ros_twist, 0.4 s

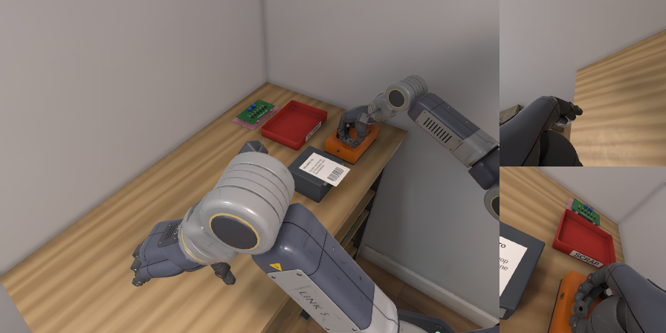R 336 -411 74, -1 1 -100, 78 -63 -2, 16, tips 16 32 124, 23 64 125, 6 63 125, -10 40 60, -21 40 54. L 553 154 277, 0 0 -100, -100 0 0, 96, tips 15 12 123, 21 -106 124, 4 -106 125, -13 -107 122, -28 -104 102. Base. Camera 375 325 697, 26 -66 -71, -96 -28 -9

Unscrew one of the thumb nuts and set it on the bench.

right_twist: {linear: {x: 0.001, y: -0.002, z: 0.001}, angular: {x: 0.01, y: -0.01, z: 1.80}}
right_gripper: {position: 0.002}
right_thumb: {thumb_x: -0.003, thumb_y: 0.000, thumb_z: 0.000}
right_index: {index_x: 0.000, index_y: 0.000, index_z: 0.000}
right_middle: {middle_x: 0.000, middle_y: 0.000, middle_z: 0.000}
right_ring: {ring_x: 0.000, ring_y: 0.001, ring_z: -0.004}
right_little: {little_x: -0.001, little_y: 0.002, little_z: -0.006}
left_twist: {linear: {x: 0.000, y: 0.000, z: 0.000}, angular: {x: 0.00, y: 0.00, z: 0.00}}
left_gripper: {position: 0.096}
left_thumb: {thumb_x: 0.000, thumb_y: 0.000, thumb_z: 0.000}
left_index: {index_x: 0.000, index_y: 0.000, index_z: 0.000}
left_middle: {middle_x: 0.000, middle_y: 0.000, middle_z: 0.000}
left_ring: {ring_x: 0.000, ring_y: 0.000, ring_z: 0.000}
left_little: {little_x: 0.000, little_y: 0.000, little_z: 0.000}
cmd_vel: {linear: {x: 0.000, y: 0.000}, angular: {z: 0.000}}
